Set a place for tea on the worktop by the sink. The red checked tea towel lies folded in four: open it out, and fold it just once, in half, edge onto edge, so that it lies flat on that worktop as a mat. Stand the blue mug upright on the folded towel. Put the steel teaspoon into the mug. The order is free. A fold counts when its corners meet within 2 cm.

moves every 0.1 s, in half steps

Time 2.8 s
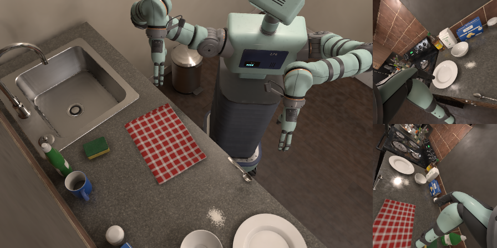C558 R484685414500600500496500400081t513490603i518589604m503590605e463689488 L583707368500600500504500600081t513510603i518411604m503411605e652672423

R502496504 L502498502
Rm500499500
Ri498500500m500484499
Ri496500500m500463488
Ri496500500m501452468 L504496504
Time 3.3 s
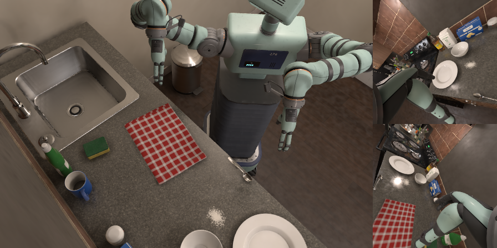C558 R484685414500600500496500400079t513490603i516589604m503574604e463689488 L582707368500600500504500600081t513510603i518411604m503411605e652672422

Ri497500500m502462462
Rm502482471
hold
Rm500498494
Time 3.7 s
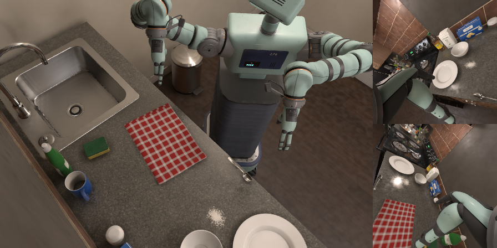C558 R484685414500600500496500400061t513490603i513589604m505537566e463689488 L583707368500600500504500600081t513510603i518411604m503411605e652672423

Rm500499496
R504504502m500500497 L502504500
R504518498e500520494 L502520500e500526488
R502534498e498540486 L502536498e501546482
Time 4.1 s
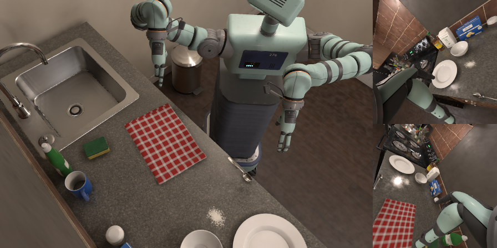C558 R485689414500600500496500400061t513489603i513589604m505537563e463691488 L583711368500600500504500600081t513510603i518411604m503411605e652674422

R500546496502500500500e493560478 L502550496502500500500e503554480
R502548498e491566474 L502550498e505548482
R502544502e491564474 L502542502e506546484
R502536506e493560472 L502534506e504542486
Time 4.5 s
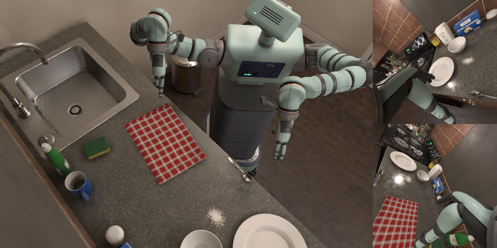C558 R484700413500600501496501400061t513489603i513589604m505537563e461706482 L582722366500600501504499600081t513510603i518411604m503411605e653685417

R504532508e495556472 L504530508e504538488
R504528510e497550476 L504526508e502536490
R502516510e504538484 L502514506498500500500e500532492
R502502510498500500500e504518492 L502500508
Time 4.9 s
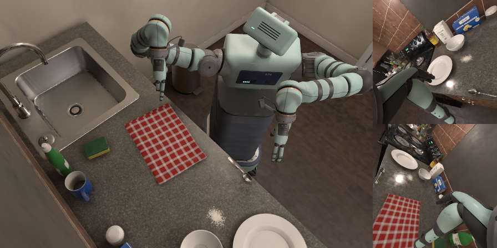C558 R484705414500600501496501400061t513489603i513589604m505537563e460717477 L583728367500600500504500600081t513510603i518411604m503411605e654693416

hold
L502492506
hold
R502500502
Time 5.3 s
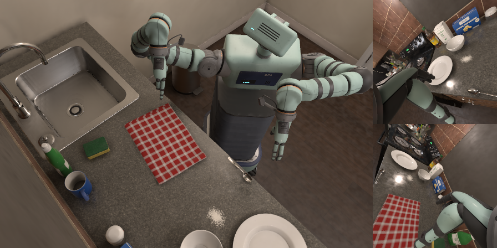C558 R484705415500600500496500400061t513489603i513589604m505537563e460718477 L583727368500600500504500600081t513510603i518411604m503411605e654693416

Rt500503501i499497501 L508502498
Rt500508501i499492501 L532502495500502500500
Rt500511497i500489496 L560500494500506500500
Rt500511493i500488492 L582500492500508502500
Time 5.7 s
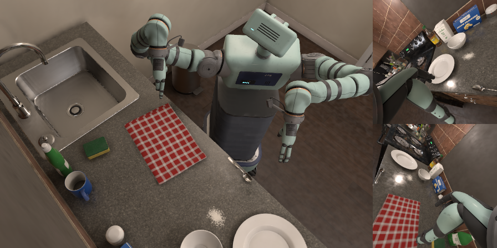C558 R484705414500600500496500400046t513499604i513578604m505537563e460717477 L591727366500600500507500600081t513510603i518411604m503411605e661694416

Rt500511488i500488487 L596502489500510502500
Rt500510488i500490489 L602504489500510500500
Rt501512492i501490494 L600504487500510498500
Rt501512496i501491498 L592502487502508498500
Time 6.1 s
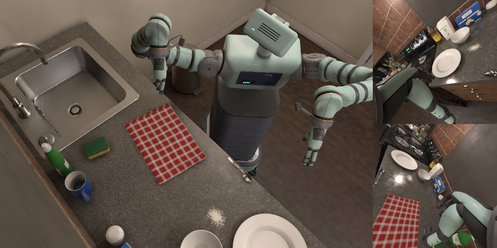C558 R485705414500600500496500400027t513512591i513565592m505537563e460718477 L613729363500600500515500599081t513510603i518411604m503411605e680700419

Rt501510499i501489500 L582502490502508500500
Rt501509500i501495500 L572502492500508500500
Ri501495500 L564500494500506500500
Rt500502499i501495498m500500499 L552500496500504500500
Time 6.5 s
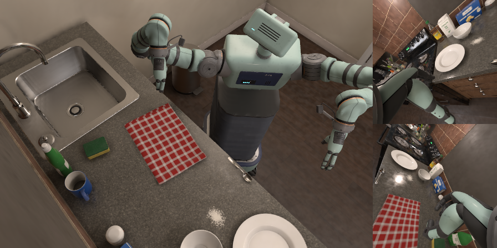C558 R485705414500600500496500400013t514522591i514557592m505537563e460718477 L628729361499600500520500598081t513510603i518411604m503411605e691706424

Rt499495500i500498500 L540500497500504498500
Rt500500499 L522498497
R500498504t500503499i500496499 L506498500500500500500
Rt501514495i502488494m500500498
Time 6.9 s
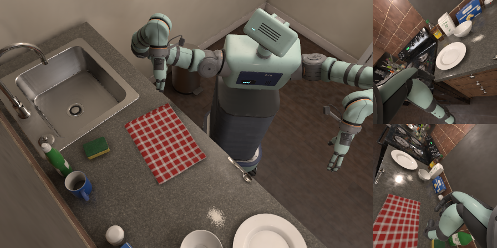C558 R485705414500600500496500400011t514522590i515554591m505537562e460718477 L632729360500600500522500598081t513510603i518411604m503411605e694707426

Rt500502500i500499500m500500501
Ri499504502
hold
R502496506 L502496504
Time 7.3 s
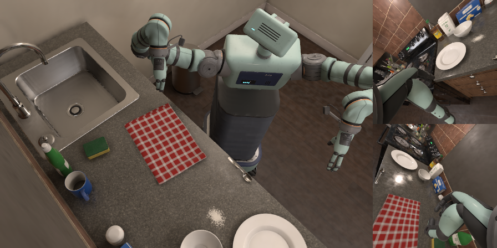C558 R485705414500600500496500400009t514524590i515555592m505537563e460718477 L632729360500600500522500598081t513510603i518411604m503411605e694707426

R504494508i500502500
L502496504
hold
hold
hold
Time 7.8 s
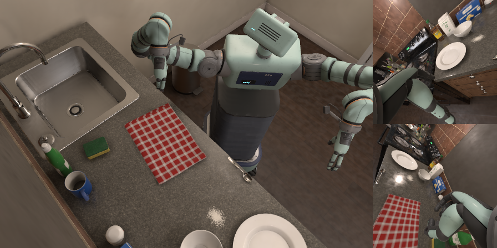C558 R485704415500600500496500400011t514523590i515556591m505537563e460717477 L632729360500600500522500598081t513510603i518411604m503411605e694707426

R500500502
R500504498502502496500
R502512492504504490500
R504520486504506486500e494518486
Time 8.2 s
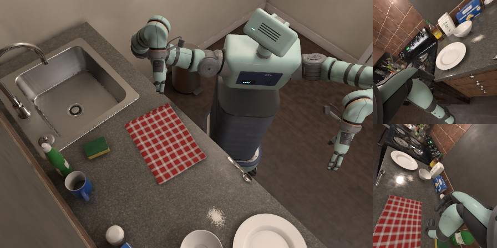C558 R485707413505600502493502400011t514523590i515556591m505537563e460718477 L632729361500600500522500598081t513510603i518411604m503411605e694707426

R507528478505508480500e491526478 L502498502
R513536468507508476500e491530474
R521544461509508472500e493532466
R533548455513510470500e497532456
